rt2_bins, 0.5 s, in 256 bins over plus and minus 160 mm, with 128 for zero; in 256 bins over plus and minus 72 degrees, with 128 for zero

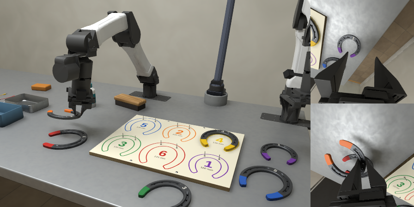R 489 -346 53, 6 -16 -98, -68 72 -16, 17. L 295 320 93, 7 2 -100, -35 94 0, 75. Camera 1122 270 404, -83 -42 -35, -46 89 1

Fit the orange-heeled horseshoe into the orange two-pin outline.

0 116 203 131 123 137 193 231 128 128 128 128 128 128 0
